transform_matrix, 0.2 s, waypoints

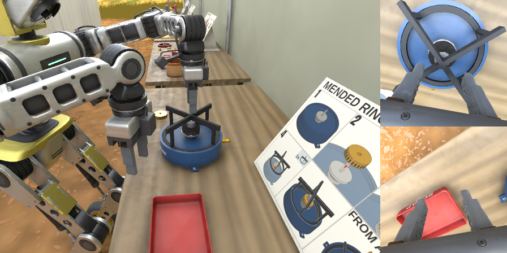R 446 -223 137, 0 0 -100, 0 100 0, 50. L 513 25 163, 0 0 -100, -31 95 0, 56. Base. Camera 644 -583 458, -19 84 -51, 98 22 -1
right matrix: -1.000 0.000 0.000 0.446 0.000 1.000 0.000 -0.223 0.000 0.000 -1.000 0.137; gripper: 0.050
left matrix: -0.952 -0.305 0.000 0.513 -0.305 0.952 0.000 0.025 0.000 0.000 -1.000 0.163; gripper: 0.056
base: 0.000 0.000 0.000

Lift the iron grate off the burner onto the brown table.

left matrix: -0.952 -0.305 -0.001 0.512 -0.305 0.952 0.000 0.022 0.001 0.000 -1.000 0.130
